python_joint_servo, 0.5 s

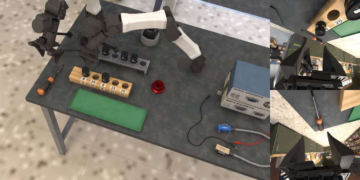R joints -4 2 108 36 90 0, 441 -327 113, 56 -4 -83, 7 100 0, 75. L joints 56 42 50 48 91 1, 381 -165 130, 36 -51 -78, 81 59 -1, 60. Camera 1073 329 1181, -52 -18 -84, -43 90 8
right.servo_j([-0.073, 0.043, 1.882, 0.625, 1.565, -0.002])
right.gripper.move(0.075)
left.servo_j([0.969, 0.740, 0.878, 0.843, 1.581, 0.024])
left.gripper.move(0.060)

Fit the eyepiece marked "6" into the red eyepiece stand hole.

left.servo_j([0.954, 0.809, 0.942, 0.767, 1.570, 0.002])
